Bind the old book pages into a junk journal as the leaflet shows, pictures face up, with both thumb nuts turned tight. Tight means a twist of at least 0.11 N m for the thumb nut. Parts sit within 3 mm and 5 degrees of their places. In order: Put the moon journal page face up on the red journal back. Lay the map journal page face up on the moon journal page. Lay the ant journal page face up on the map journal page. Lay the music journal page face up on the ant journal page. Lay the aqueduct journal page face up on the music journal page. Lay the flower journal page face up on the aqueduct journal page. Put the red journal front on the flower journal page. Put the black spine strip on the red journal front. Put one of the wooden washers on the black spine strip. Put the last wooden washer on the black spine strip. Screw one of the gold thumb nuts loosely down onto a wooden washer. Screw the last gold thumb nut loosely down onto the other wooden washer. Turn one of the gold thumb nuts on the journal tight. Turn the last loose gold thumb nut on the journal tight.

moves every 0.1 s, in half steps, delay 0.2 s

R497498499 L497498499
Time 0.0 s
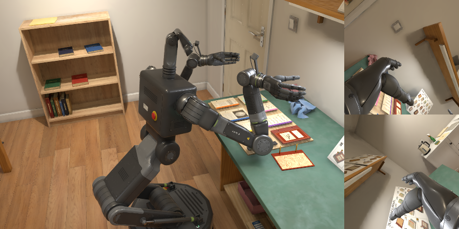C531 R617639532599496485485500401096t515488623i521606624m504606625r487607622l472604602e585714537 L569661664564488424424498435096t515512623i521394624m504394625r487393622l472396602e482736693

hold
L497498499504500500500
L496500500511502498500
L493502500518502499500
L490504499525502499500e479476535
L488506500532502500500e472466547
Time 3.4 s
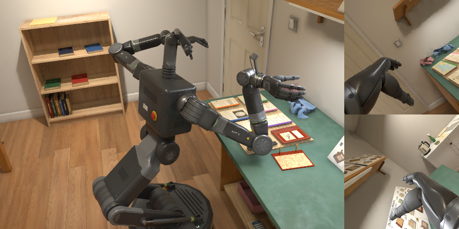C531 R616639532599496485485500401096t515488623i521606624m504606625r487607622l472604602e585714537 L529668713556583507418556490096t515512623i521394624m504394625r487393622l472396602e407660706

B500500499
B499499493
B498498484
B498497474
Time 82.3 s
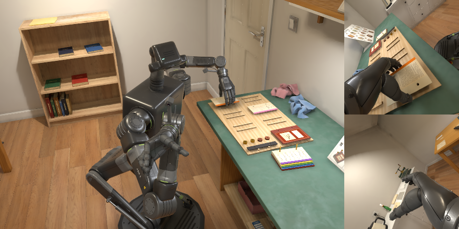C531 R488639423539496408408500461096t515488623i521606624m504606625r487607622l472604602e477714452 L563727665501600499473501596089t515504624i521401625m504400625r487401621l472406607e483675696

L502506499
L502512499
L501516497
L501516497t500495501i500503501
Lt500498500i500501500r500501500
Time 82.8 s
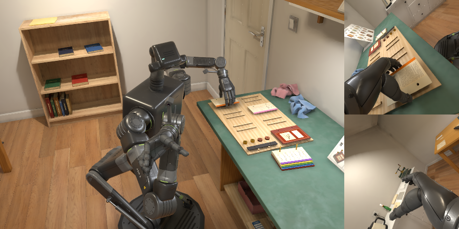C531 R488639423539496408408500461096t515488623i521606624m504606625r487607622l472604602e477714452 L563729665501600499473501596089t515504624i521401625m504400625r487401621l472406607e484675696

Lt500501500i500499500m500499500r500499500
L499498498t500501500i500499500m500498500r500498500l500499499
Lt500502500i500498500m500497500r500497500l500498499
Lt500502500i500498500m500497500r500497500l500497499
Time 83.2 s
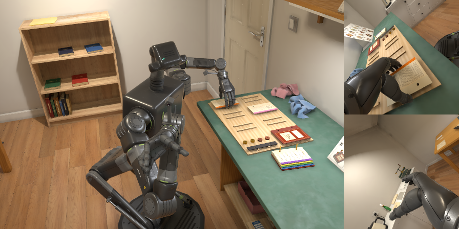C531 R488639423539496408408500461096t515488623i521606624m504606625r487607622l472604602e477714452 L563730665501600499473501596092t514506624i522400625m504399625r487400621l472406607e484676696

Lt500506500i500495500m500495500r500495500l500493497
Ll499490495
Lt501502500m500499500
hold
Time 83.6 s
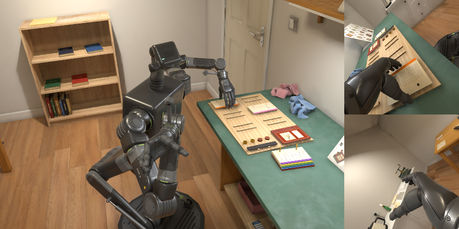C531 R488639423539496408408500461096t515488623i521606624m504606625r487607622l472604602e477714452 L563730665501600499473501596096t514511623i522396624m504395625r487396621l473402606e484676696

Li499501500
hold
hold
hold
hold
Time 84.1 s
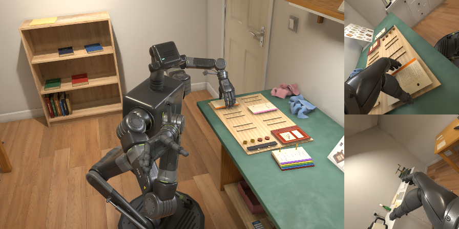C531 R488639423539496408408500461096t515488623i521606624m504606625r487607622l472604602e477714452 L563730665501600499473501596096t515511623i521396624m504395625r487394621l472398603e484676696

L502486499
L502474499
L499470498
L499474498498500501500
L499482498
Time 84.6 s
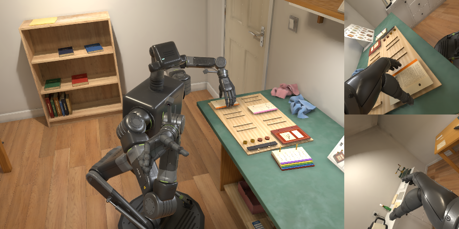C531 R488639423539496408408500461096t515488623i521606624m504606625r487607622l472604602e477714452 L563727665501600499473501596096t515511623i521396624m504395625r487394621l472398603e484675696

L501490497
hold
hold
hold
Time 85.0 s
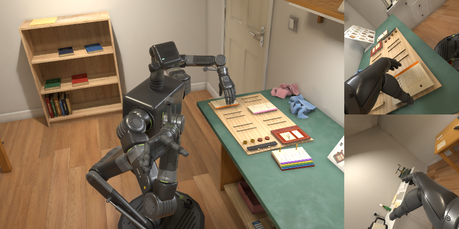C531 R488639423539496408408500461096t515488623i521606624m504606625r487607622l472604602e477714452 L563724665500600498473502596096t515511623i521396624m504395625r487394621l472398603e484674696

L500498500
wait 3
L499512498
L499524498
L499530498
L500524500
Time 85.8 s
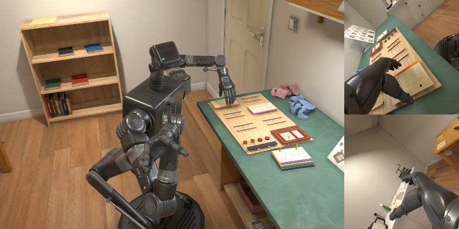C531 R488639423539496408408500461096t515488623i521606624m504606625r487607622l472604602e477714452 L563726665500600498473502596096t515511623i521396624m504395625r487394621l472398603e484675696

L500516500
L501508497
L501502497
hold
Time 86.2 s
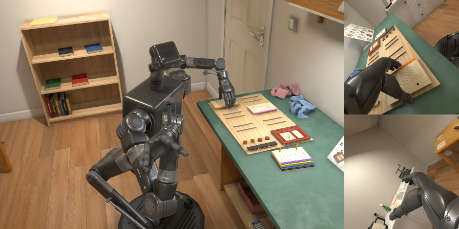C531 R488639423539496408408500461096t515488623i521606624m504606625r487607622l472604602e477714452 L563731665500600498473502596096t515511623i521396624m504395625r487394621l472398603e484676696

Lt500499500i500506501m500503500r500504501l500503501
Lt500494501i500509501m500505500r500506501l500504502
Lt500492501m500505500r500506500l500505502
Li500504500m500505500r500505500
Lt500499500i501500500m500505500r500504500
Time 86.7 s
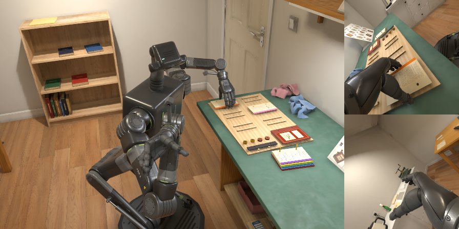C531 R488639423539496408408500461096t515488623i521606624m504606625r487607622l472604602e477714452 L563731665500600498473502596093t515508624i521402625m504398625r487399622l473403606e484676696

Lt500497501i500503501m500501500r500507500l499500500
Lt499494501i500504501r500506500
Lt499492501r501500500l499500500
Lt499493501r501500500
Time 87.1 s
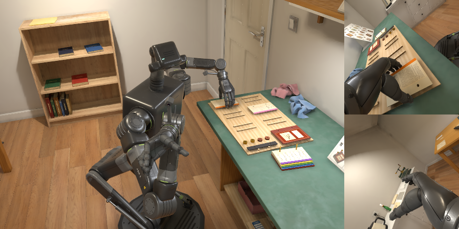C531 R488639423539496408408500461096t515488623i521606624m504606625r487607622l472604602e477714452 L563731665500600498473502596090t516508624i521403625m504402625r487404621l473408608e484676696

hold
Lm500501500r500501500
Lt500494501
L499496498
hold
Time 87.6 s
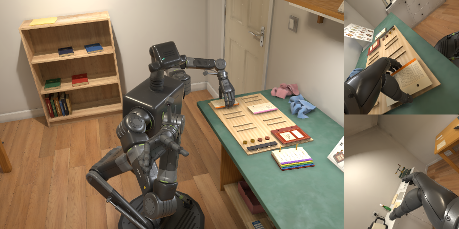C531 R488639423539496408408500461096t515488623i521606624m504606625r487607622l472604602e477714452 L563731665500600498473502596089t515506624i521403625m504401625r488402621l473409609e484676696

hold
L501496497
L502494499
L502488499
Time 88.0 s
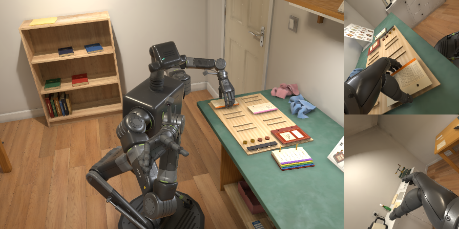C531 R488639423539496408408500461096t515488623i521606624m504606625r487607622l472604602e477714452 L563731665500600498473502596089t515506624i521403625m504401625r487402621l473409609e484676696

L499482498
L499480498
L499482498
L501488497
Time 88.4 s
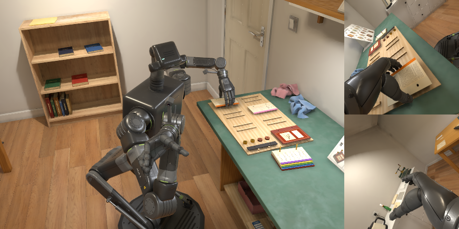C531 R488639423539496408408500461096t515488623i521606624m504606625r487607622l472604602e477714452 L563728665500600498473502596089t515506624i521403625m504401625r487402621l473409609e484675696

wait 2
L500498500
hold
Lt501494501
hold
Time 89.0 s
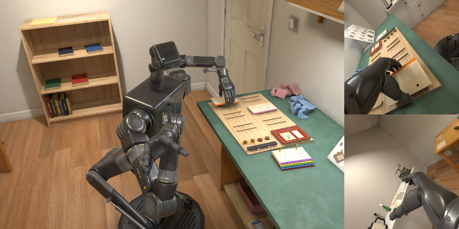C531 R488639423539496408408500461096t515488623i521606624m504606625r487607622l472604602e477714452 L563727665500600498473502596089t515506624i521403625m504401625r487402621l473409609e484675696

L505490488
L512478470
L524466442502502499500
L534462420
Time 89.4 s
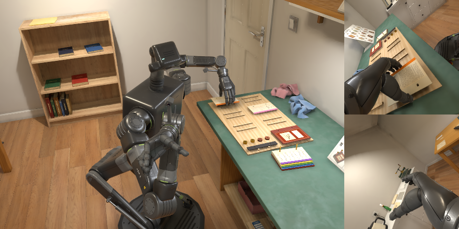C531 R488639423539496408408500461096t515488623i521606624m504606625r487607622l472604602e477714452 L563726664500600498473502596089t516506624i521402625m504401625r487403621l473409609e484674696

L542466401500502500500e569496506
L546478392500502500500
L546490389499502498500
L546496389499502498500
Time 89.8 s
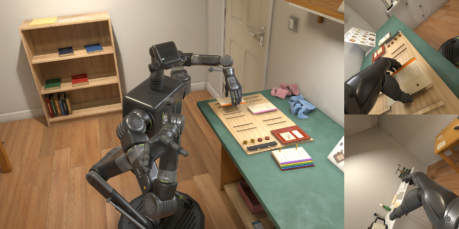C531 R488639423539496408408500461096t515488623i521606624m504606625r487607622l472604602e477714452 L571719648500600499474501597089t516506624i521402625m504401625r487403621l473409609e493673697

L546498389499502498500
L546498389499504498500
L547500391
L547500391498502497500
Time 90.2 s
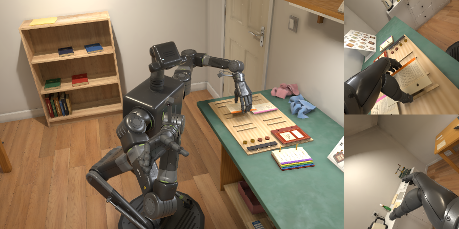C531 R488639423539496408408500461096t515488623i521606624m504606625r487607622l472604602e477714452 L581719626501600499476501597089t516506624i521402625m504401625r487403621l473409609e513672697

L546498392500502496500
L546498392
L545498390499502498500
L546498389499504498500e597510429
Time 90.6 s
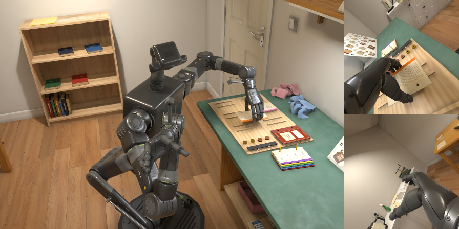C531 R488639423539496408408500461096t515488623i521606624m504606625r487607622l472604602e477714452 L591719604502600499478501598089t516506624i521402625m504401625r488403621l473409609e536673690

L546498392e591506421
L546496392500502496500e584504414
L544498393e574506413
L546496392498502497500e569504404
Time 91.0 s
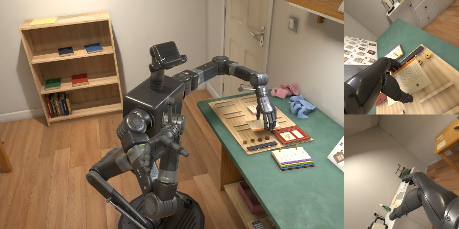C531 R489639423539496408408500461096t515488623i521606624m504606625r487607622l472604602e477714452 L601719582502600499480502598089t516506624i521402625m504401625r488403621l473409609e557676675

L545498395t499494501r500501500e561504402
L546498392499504498500e555502396
L545498395
L543498396500502496500
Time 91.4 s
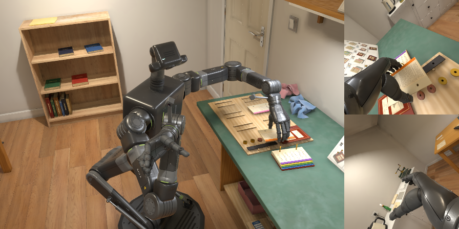C531 R488639423539496408408500461096t515488623i521606624m504606625r487607622l472604602e477714452 L612719557503600498482502598089t515506624i521402625m504401625r488403621l473409609e574677651

L537498413500502496500
L528496437
L518496464
L509496481
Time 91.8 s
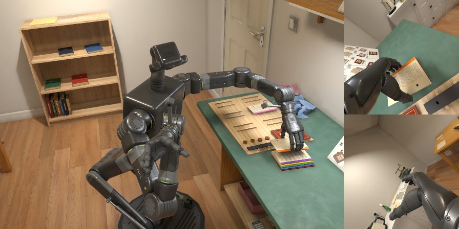C531 R488639422539496408408500461096t515488623i521606624m504606625r487607622l472604602e477714452 L620719540504600499483502599089t515506624i521402625m504401625r488403621l473409609e580677635

L505498493
hold
hold
hold
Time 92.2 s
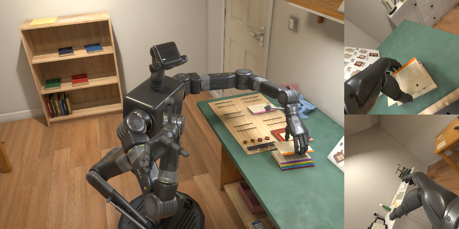C531 R488639423539496408408500461096t515488623i521606624m504606625r487607622l472604602e477714452 L622719536504600499483502599089t515506624i521402625m504401625r488403621l473409609e581677629

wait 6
L495496503
hold
hold
hold
hold
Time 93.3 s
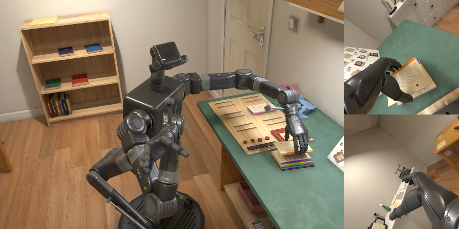C531 R488639423539496408408500461096t515488623i521606624m504606625r487607622l472604602e477714452 L621719536505600498483502599089t515506624i521402625m504401625r488403621l473409609e581677629

Lt501494501r500502500
hold
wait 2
L499498503501500497500
L497500502500500496500
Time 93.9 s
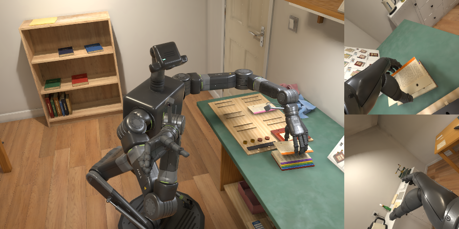C531 R488639423539496408408500461096t515488623i521606624m504606625r487607622l472604602e477714452 L621719536505600498483502599089t516506624i521402625m504401625r488405621l473409609e581677629

L497504502499500494500
L497506502500500496500
L499508503501500497500
L498508501
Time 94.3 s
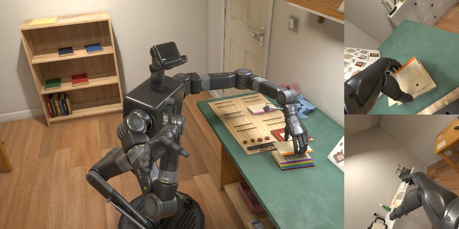C531 R488639423539496408408500461096t515488623i521606624m504606625r487607622l472604602e477714452 L621720536507600498483503599089t516506624i521402625m504401625r488405621l473409609e581677630

L498508501
L498506501
L498506501
L498504501
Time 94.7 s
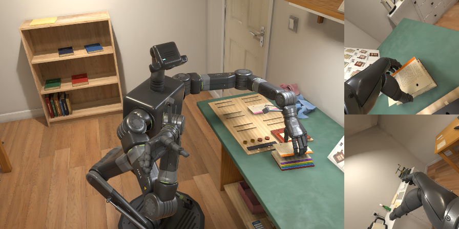C531 R488639423539496408408500461096t515488623i521606624m504606625r487607622l472604602e477714452 L621722536508600499484503599089t516506624i521402625m504401625r488405621l473409609e581678630

L498502501
hold
hold
hold
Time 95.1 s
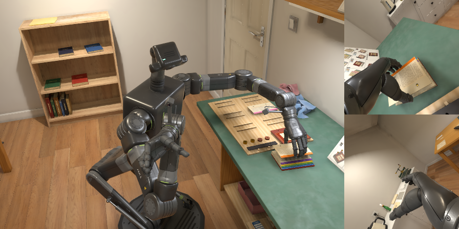C531 R488639423539496408408500461096t515488623i521606624m504606625r487607622l472604602e477714452 L621723536508600499484503599089t516506624i521402625m504401625r488405621l473409609e581679630

L498508501
L498520501
L499528503
L499524503t499496501i500503500m501501500r500501500e498506501
L498514501t500499500i500501500m501500500l500499500
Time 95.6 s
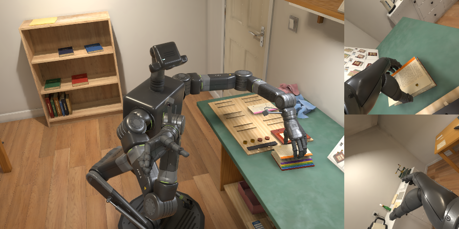C531 R488639423539496408408500461096t515488623i521606624m504606625r487607622l472604602e477714452 L621725536508600499484503599089t516506624i521402625m504401625r488405621l473409609e581680630

Lt500501500i500499500m500499500r500499500
Lt500501500m499498500r500498500
Lt500502500i500498500m499498500r500497500l500498499
Lt500502500i500497500m500497500r500497500l500497499
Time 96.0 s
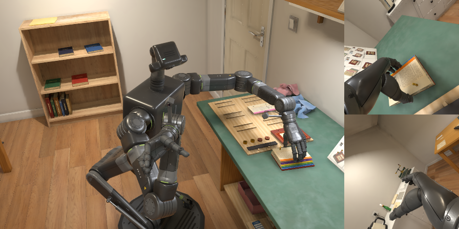C531 R488639423539496408408500461096t515488623i521606624m504606625r487607622l472604602e477714452 L621729536508600499484503599091t516507624i521402625m505401625r488405621l472409609e581681630

Lt500505499i500496500m500495500r500492500l500491496
Lt500503500i500496500m500496500l500489495
Lr500494500
hold
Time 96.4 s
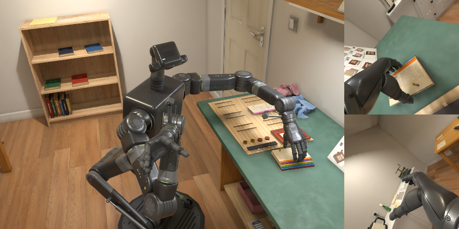C531 R488639423539496408408500461096t515488623i521606624m504606625r487607622l472604602e477714452 L621729536508600499484503599096t515511623i521397625m504396625r487398621l472403606e581681630

hold
hold
L499474503
L498450508t500498501i500502501m500502500r500502500l500501501
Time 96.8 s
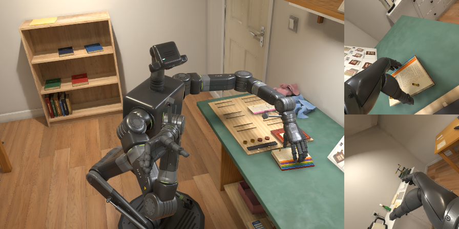C531 R488639423539496408408500461096t515488623i521606624m504606625r487607622l472604602e477714452 L621729536508600499484503599096t515511623i521395625m504395625r487394621l472397603e581681630

L496438537
L495446570501498502500t500497501i500503501m500503500r500503500
L496466600
L494486612499498503500e470494592
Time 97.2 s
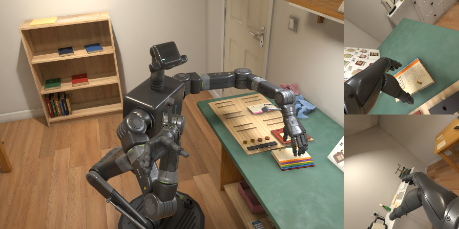C531 R488639422539496408408500461096t515488623i521606624m504606625r487607622l472604602e477714452 L621719543508600499483503599096t515509624i521398626m504397625r487397621l472398604e579677637

L494500620499496503500e461498599
L494502620500496504500e457500592
L493504618500496504500e453502586
L494504617
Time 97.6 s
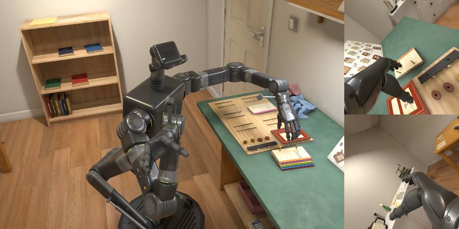C531 R488639423539496408408500460096t515488623i521606624m504606625r487607622l472604602e477714452 L620718563507600498481503598095t515508624i521399626m504398625r487398621l472398604e574676651

L493506618502498503500
L494508620502496503500
L493510618500496504500
L493510618
